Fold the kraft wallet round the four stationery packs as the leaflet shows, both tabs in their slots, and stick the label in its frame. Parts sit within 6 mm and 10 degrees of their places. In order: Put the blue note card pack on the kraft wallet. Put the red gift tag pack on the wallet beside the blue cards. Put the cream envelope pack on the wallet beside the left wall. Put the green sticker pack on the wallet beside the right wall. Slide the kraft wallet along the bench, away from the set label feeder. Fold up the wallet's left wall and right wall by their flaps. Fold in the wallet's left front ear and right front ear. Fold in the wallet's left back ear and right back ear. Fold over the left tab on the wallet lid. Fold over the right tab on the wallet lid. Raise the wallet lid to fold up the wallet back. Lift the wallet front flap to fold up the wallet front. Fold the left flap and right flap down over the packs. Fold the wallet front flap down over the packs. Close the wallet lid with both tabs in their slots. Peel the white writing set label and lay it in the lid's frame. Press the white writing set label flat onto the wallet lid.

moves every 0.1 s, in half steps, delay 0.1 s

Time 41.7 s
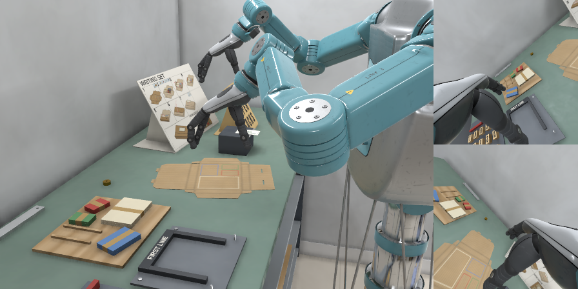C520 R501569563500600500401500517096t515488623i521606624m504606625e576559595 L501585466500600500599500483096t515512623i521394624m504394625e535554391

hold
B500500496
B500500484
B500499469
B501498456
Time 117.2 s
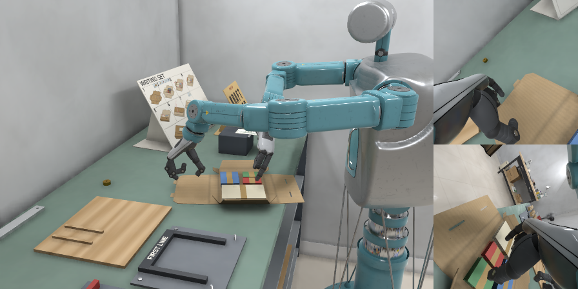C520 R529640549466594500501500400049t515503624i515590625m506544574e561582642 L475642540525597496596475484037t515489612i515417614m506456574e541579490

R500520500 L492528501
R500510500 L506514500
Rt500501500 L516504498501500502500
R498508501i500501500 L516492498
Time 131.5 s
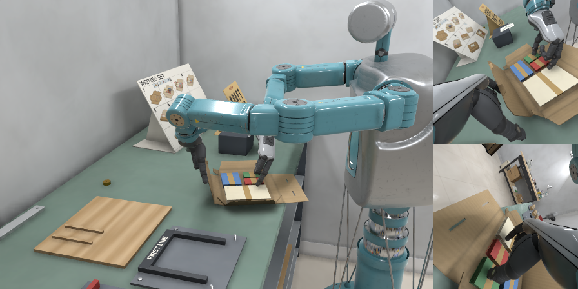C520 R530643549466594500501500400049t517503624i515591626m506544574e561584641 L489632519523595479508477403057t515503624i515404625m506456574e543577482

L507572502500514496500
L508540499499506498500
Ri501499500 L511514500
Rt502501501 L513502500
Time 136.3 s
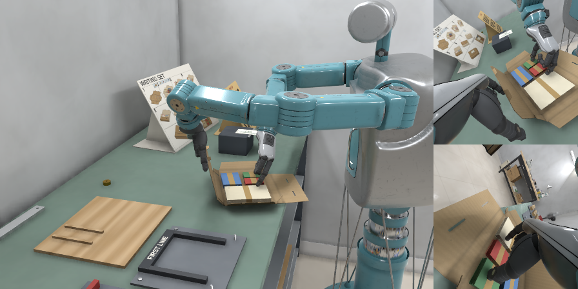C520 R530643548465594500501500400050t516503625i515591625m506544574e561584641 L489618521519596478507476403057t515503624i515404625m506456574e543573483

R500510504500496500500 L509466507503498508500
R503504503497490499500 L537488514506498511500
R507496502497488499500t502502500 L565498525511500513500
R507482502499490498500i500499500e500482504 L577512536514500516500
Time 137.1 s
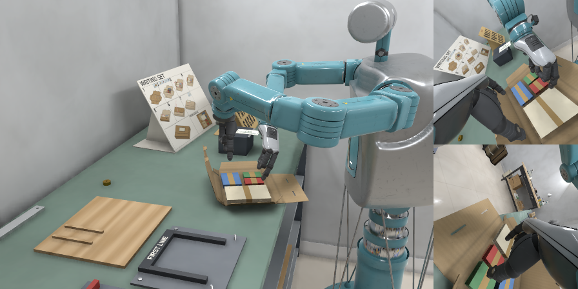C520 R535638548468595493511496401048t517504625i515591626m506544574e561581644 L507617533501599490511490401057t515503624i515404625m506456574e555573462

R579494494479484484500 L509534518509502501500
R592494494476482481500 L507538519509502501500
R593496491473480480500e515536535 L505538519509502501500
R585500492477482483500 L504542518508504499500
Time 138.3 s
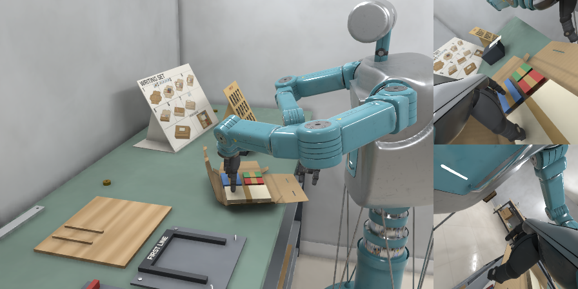C520 R569647545492592463526466410049t515504625i515591626m506544574e568600655 L509644540500600500508500400057t515503624i515404625m506456574e555585463

R498516501 L500510500
R489508500
R482500498 Lt500499500
R482480498
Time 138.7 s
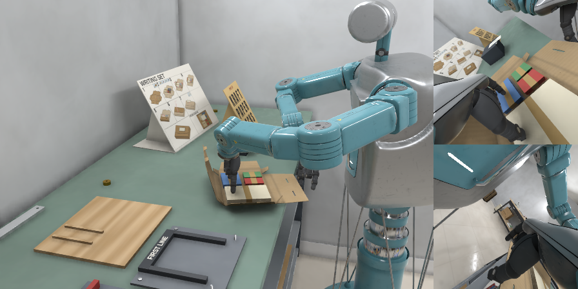C520 R568649545492592463526466410049t515504625i515591626m506544574e568601655 L509644540500600500508500400058t515503624i515405625m506456574e555585463

R487458499
R483444500e487462500
R477444500t497499499e487460500
R470448498 Lt500498500
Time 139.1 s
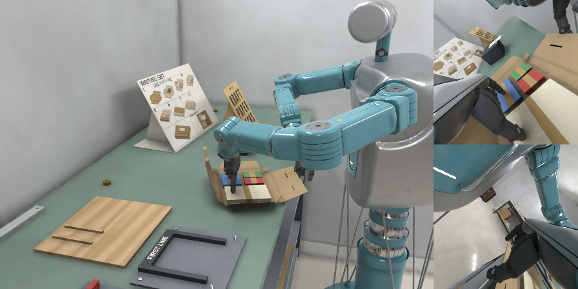C520 R565640545492592463526466410049t518504625i515591626m506544574e567596655 L509644540500600500508500400058t515503624i515405625m506456574e555585463

R463452497t496498499
R461460497499500503500
R458468496500502504500t495498500
R450476497499506509500 Lt500498501
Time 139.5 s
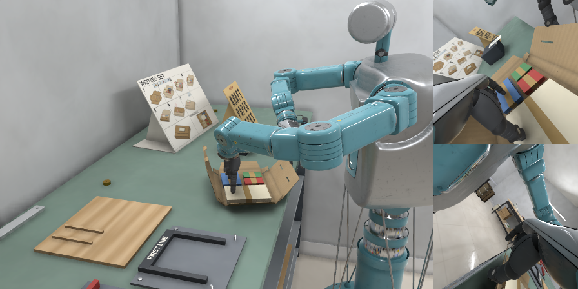C520 R558630544491592463526466410049t516504624i515591626m506544574e565591654 L509644540500600500508500400058t515503624i515404625m506456574e555586463

R441480496497508514500
R436488494496506512500 Lt500497501
R434494494 Li499499500
R435504496e495512476
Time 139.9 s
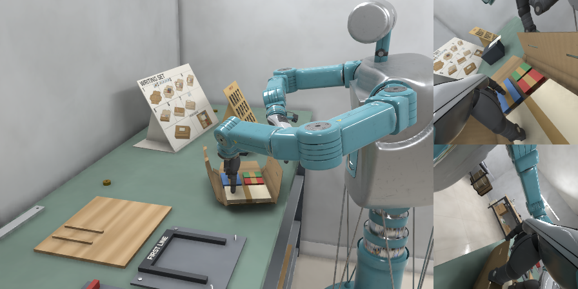C520 R545626543482591462525467409050t514502624i515591626m506544574e564589652 L509644540500600500508500400057t515503625i515404625m506456574e555586463

R438514495t499500500
R458512496
R482508498t500500499
hold
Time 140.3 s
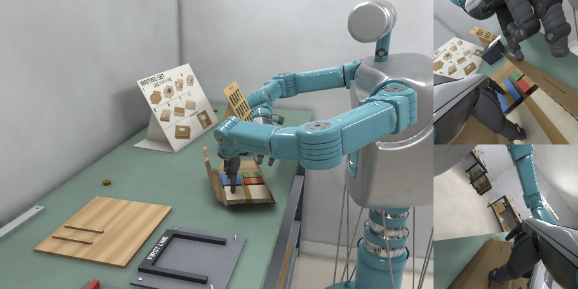C520 R535628542482591462525467409050t514502624i515591626m506544574e563593647 L509644540500600500508500400058t515503625i515403625m506456574e555585463

hold
hold
R498500501t500500501 Li501500500
hold
R496500500t500501501 Li501501500
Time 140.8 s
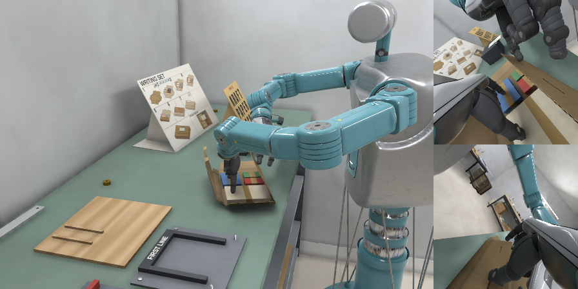C520 R535628542482591462525467409050t514502624i515591626m506544574e563593647 L509644540500600500508500400058t515503625i515403625m506456574e555585463

L500510500500500500500t499497500
hold
hold
Lt499496500i500501501
hold
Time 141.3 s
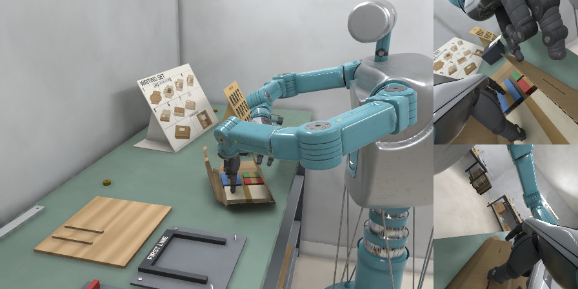C520 R534628542482591462525467409049t515503625i515591626m506544574e563593647 L509644540500600500508500400058t515503624i515404625m506456574e555585463

R494490502502500499500
R488468502500500496500
R479450501500498494500t499500499
R470444500 Lt499496501
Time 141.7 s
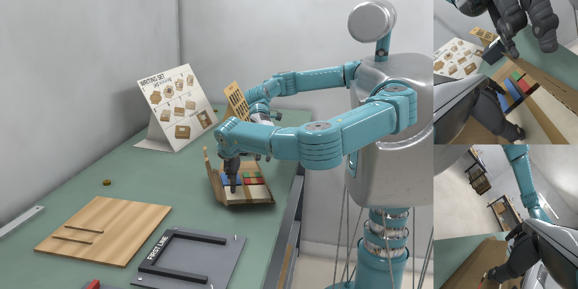C520 R533623542484591462524466409049t515503625i515591626m506544574e563591646 L509644540500600500508500400057t515502624i515404626m506456574e555585463

R472456500501500497500 L500506500i500501500
R480482499 L500498500
R487502511504504494500t500499501 L500484500
R493514534511508483500 L500462500
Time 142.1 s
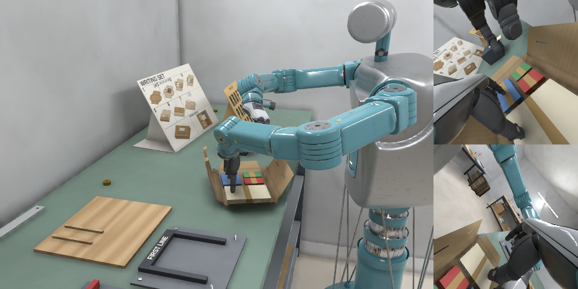C520 R528616542486592463523467409049t515503624i515591626m506544574e562588643 L509643540500600500508500400054t514500625i515404626m506456574e555585463

R496518548514512475500e504486522 L499450498502498499500t500502500
R499518549514512474500e504488522 L500452494504498500500t501503500
R497520550509508479500e507498525 L500460477511500502500
R497524550507504489500 L503470456524500502500
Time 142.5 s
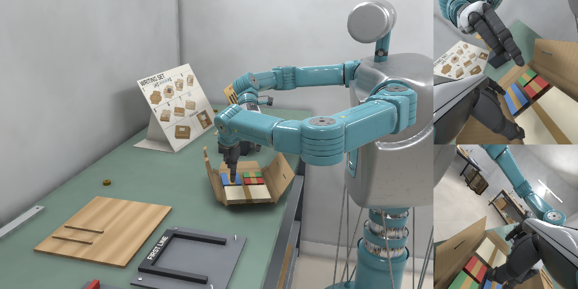C520 R528620553499596472511473404050t515502625i515591626m506544574e562586647 L509633539499600503509503400056t515501625i515405626m506456574e556582461

R496524548502502495500 L506478440532500501500
R498524546 L506482436535500502500
R497524544 L505484438535500502500
R494522543 L503486439535500502500i500499500
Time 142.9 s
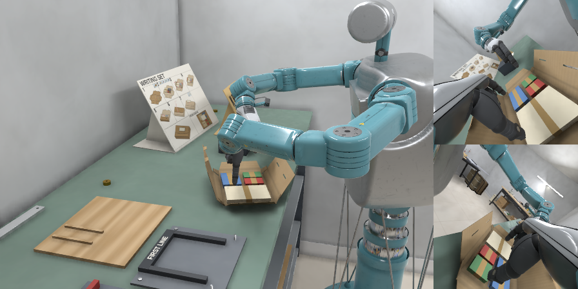C520 R527625563502596474508473404050t515502625i515591626m506544574e565588653 L510628527497597526509526404056t515502625i515405626m506456574e566584451

R497516533 L502490452527500503500
R499508515 L502496478513500501500
R500504504502500499500
hold
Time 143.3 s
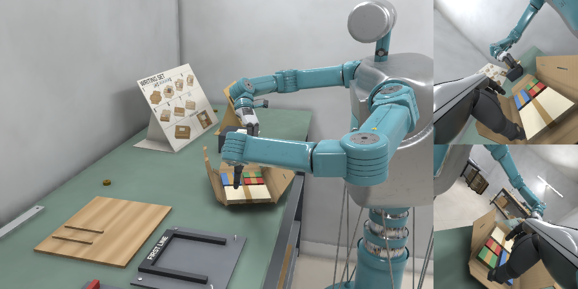C520 R526628569502596474508474404050t515502625i515591626m506544574e567591658 L511626520496591541508541409057t515502625i515404626m506456574e574586446

hold
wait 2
R502500499
L503502501
hold
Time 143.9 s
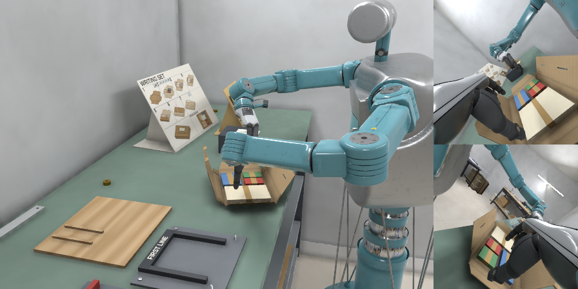C520 R527628569502597474508474404050t515502625i515591626m506544574e567591658 L511626520496591541508541409057t515502625i515404626m506456574e574586446

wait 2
Lt500502500i500499499
Lt500510498i501489496m499497511
Lt500522493i503478490m498473535
Lt500528485i505473485m498435538
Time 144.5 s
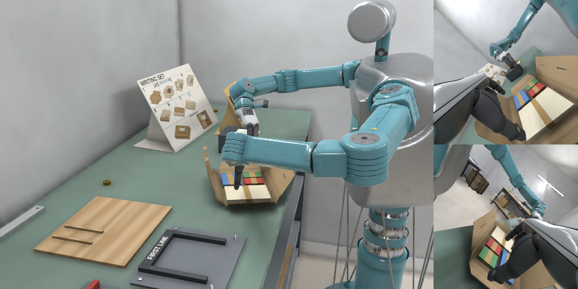C520 R527628569502597474508474404050t515502625i515591626m506544574e567591658 L511626520496591541508541409061t515505625i515401625m506456577e574586446

Lt501524484i505477485m499421520
Lt498514489m500443501
Lt500505495m500473494
Lt500502497m500489495
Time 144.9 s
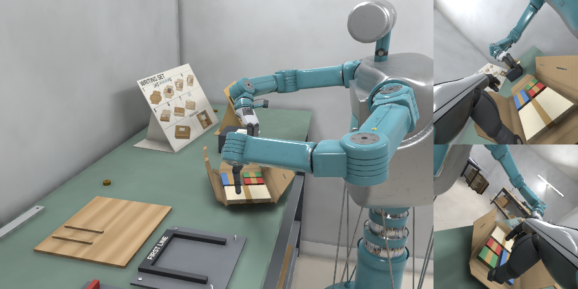C520 R527628569502597474508474404050t515502625i515591626m506544574e567591658 L511626520496591541508541409096t515535609i521372608m504380613e574586446

hold
R500510504 L500510500
R500526511 L500526500
R499552513e507522508 L500552500e493510505
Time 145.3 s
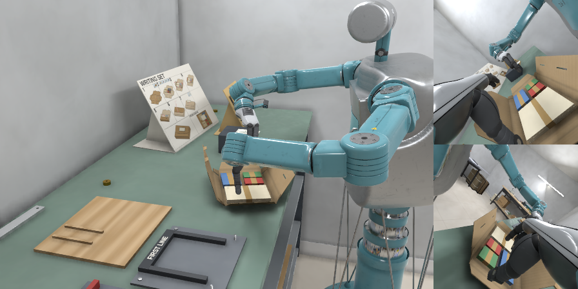C520 R527629569502597474508474404050t515502625i515591626m506544574e567592658 L511628520496591541508541409096t515537606i521370607m504370608e574587446

R499578509e509534501 L500578500e490518508
R498574501 L498572501
R500542494 L500542504
R501512491 L499514509
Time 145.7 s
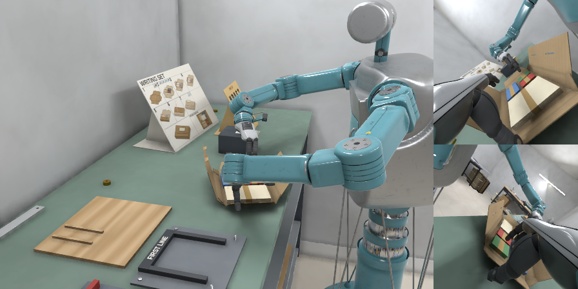C520 R526643571503597474508474404050t515502625i515591626m506544574e568598658 L511641520496591541508541409096t515537606i521370607m504369608e573590448

R502500489 L501502515
R503492484 L501494519
R501484480 L499484520
R501476478t500501499 L497476520
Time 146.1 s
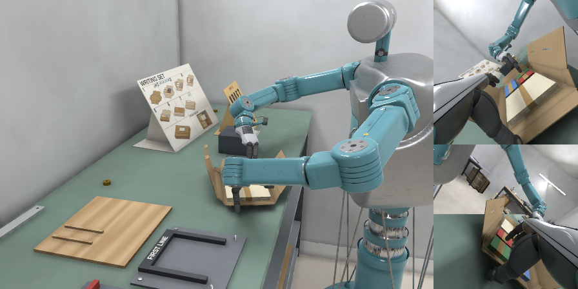C520 R527643568502597474508474404050t515502625i515591626m506544574e568599656 L511642523496591540508541409096t515537606i521370607m504369608e571591449

R501474480 L497474520t500499501
R501476480 L499478522498502501500
R501480480 L499484522496500500500
R502486478t500502500 L498490524493500498500
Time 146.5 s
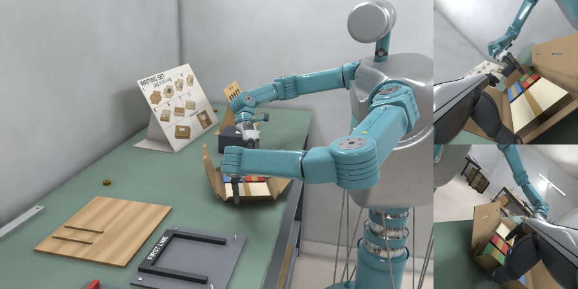C520 R527638564502597474508474404051t515501624i515591626m506544574e566596654 L510637527496592540508540409096t515536606i521370607m504369608e570590449

R503488473 L498498529489500498500
R502492471t500503501 L497504533487500499500
R502496470t500504501e492490479 L498508535487500499500
R502502470 L497512533487500500500
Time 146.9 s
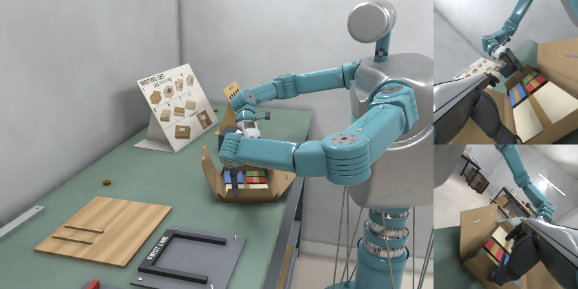C520 R528636559502597474508474404051t515501624i515591626m506544574e565595650 L510636533497595532508532406096t515536606i521370607m504369608e566588452

R500508472 L498518530489500500500
R502512478t499504500 L498520524489500500500
R503514484t499504500 L498522518487500499500t501500500e479490518
R500512489 L499524513480500499500
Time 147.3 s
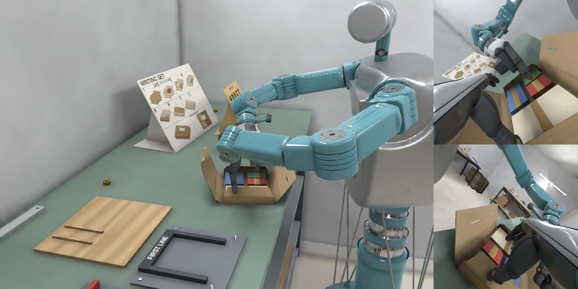C520 R528637553502597475508475404051t516502624i515591626m506544574e563594646 L509639539498597523508523403096t515536606i521370607m504369608e561588457

Rt499506501 L497526510474500499500
R499506498t499506501 L498524507474500499500
Rt499504500 L500518504480500499500
R500504500 L501510502489500498500
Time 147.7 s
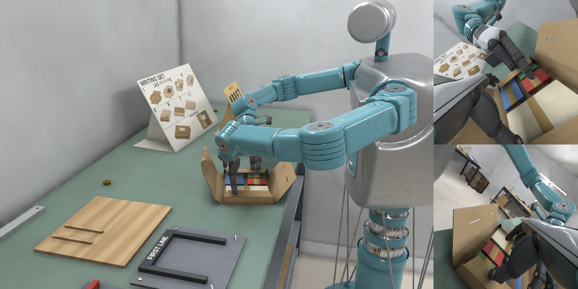C520 R528638551502597475508475404048t515504625i515591626m506544574e563595644 L509644540499600505509505401096t516537606i521370607m504369608e556584462

Lt499499501
Rt501500500 L500502500500500500500
Rt501499500
Rt501498500
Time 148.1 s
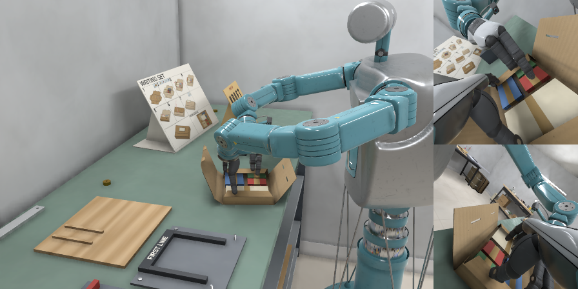C520 R528638551502597475508474404046t514506624i515591626m506544574e563595644 L509646540500600500509499400096t516537606i521370607m504369608e554584464

R509478501496504501500
R524438502493510505500t501497500
R537416501493514509500e503442550
R545424496495512508500t500498500
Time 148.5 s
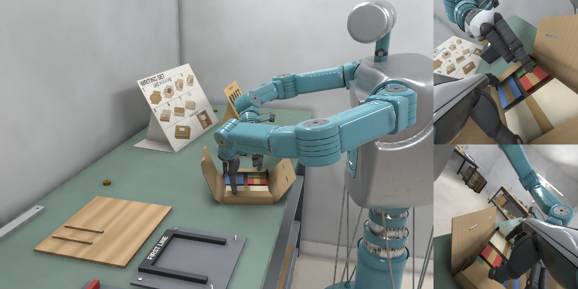C520 R530632551500596472506472404048t515505624i515591626m506544574e564592648 L509646540500600500509500400096t516537606i521370606m504369608e554584463

R560450484499508509500
R581474470502504510500 Li500501501
R596490460502502512500 Lt499499501
R602500458505500513500
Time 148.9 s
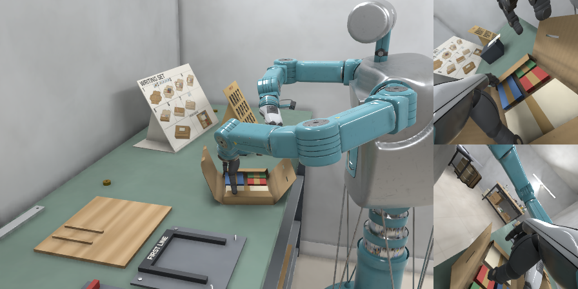C520 R543621548490595471501471404049t515503624i515591626m506544574e564579654 L509646540500600500509500400096t515537606i521369606m504369608e554584463

R582514461507500514500
R546532468506502515500 Li500502501
R516540475504502516500
R499542479504502516500
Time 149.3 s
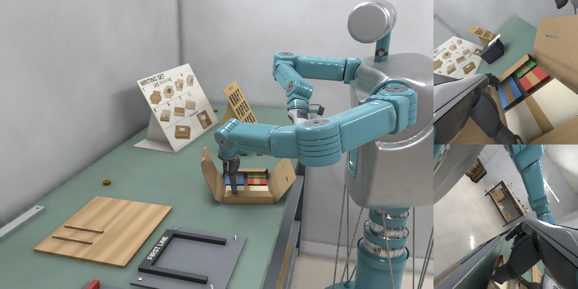C520 R560624540479595476504476403049t515503624i515591626m506544574e562575647 L509645540500600500509500400096t515536606i521370607m504369608e554584463

R487532483505502513500
R477516485504500511500e496500478
R467502486503500509500e496486484
R461492487503500508500e496480484
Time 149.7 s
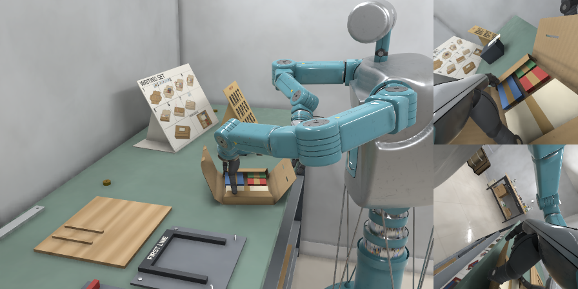C520 R557630536470593479505479402049t515503624i515591626m506544574e561580641 L509645540500600500509500400096t515536606i521370607m504369608e554584463

R455488489e498476488
R453484488e500472487
R451484488e500472487
R449488489e499478485 Li501501502
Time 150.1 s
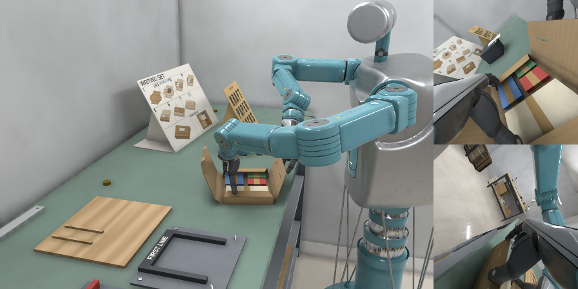C520 R548628534467592480506481402049t515503624i515591626m506544574e560575638 L509645540500600500509500400096t515536606i521370607m504369608e554584463

R450496491e499486485
R453502494e499494485
R460512496499502503500e500502487 Li500502501
R469520497t497501500e498510490
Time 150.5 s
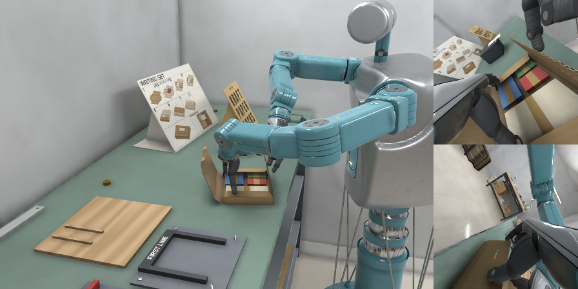C520 R537627532467592480505481402050t517502624i515591626m506544574e560571634 L509645540500600500509500400096t515536606i521370608m504369608e554584463

R480520499
Li500501500
R498504501500498500500
Rt498501500
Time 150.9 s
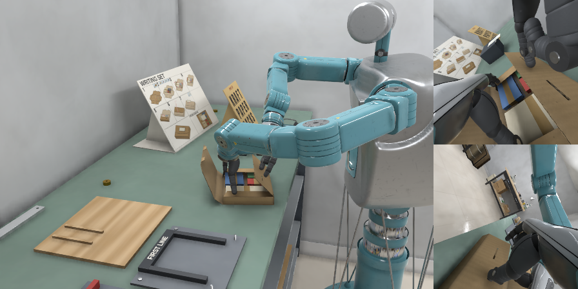C520 R533630531466592480505480402050t515502624i515591626m506544574e560573633 L509646540500600500509500400096t515536606i521371607m504369608e554584463

Lt500499500
Rt499501500
R500506500
R499518498
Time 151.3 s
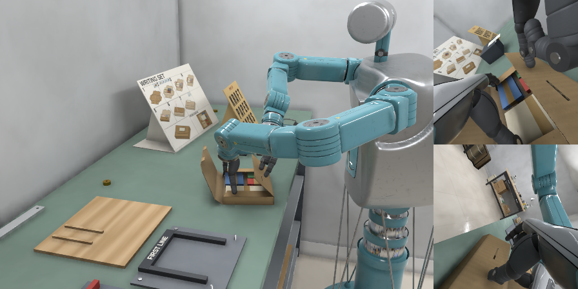C520 R533630531466592480506481402050t515503624i515591626m506544574e560573633 L509646540500600500509500400096t515537605i521370607m504369608e554584463

R501528497 Lt501499501
R504530499
R506526500t501501500 Lt501499502
R511524500
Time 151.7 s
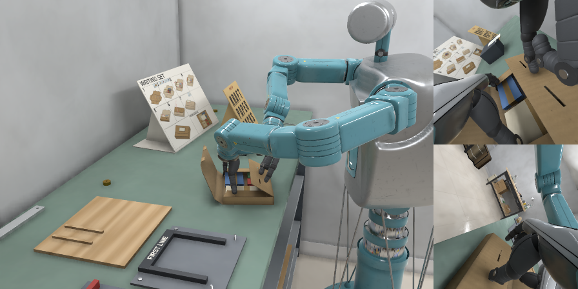C520 R534634531466592480506481402049t513503624i515591626m506544574e560576633 L509646540500600500509500400096t515537605i521370607m504369608e554584463

R509520501t502500500
Rt503500500
R502504499499502498500t504499500
R502502499
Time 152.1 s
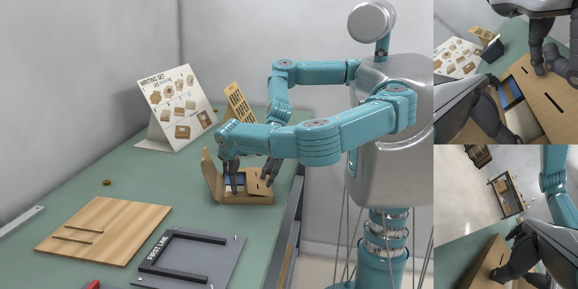C520 R535638531466592480506481402048t512504624i515591626m506544574e560579633 L509646540500600500509500400096t515536607i521370607m504369608e554584463

Rt505499500
hold
Rt505499501 L503492501500506500500t500494505i500506505m500506505
L508474504500514500500t500488509i500511509m500511509
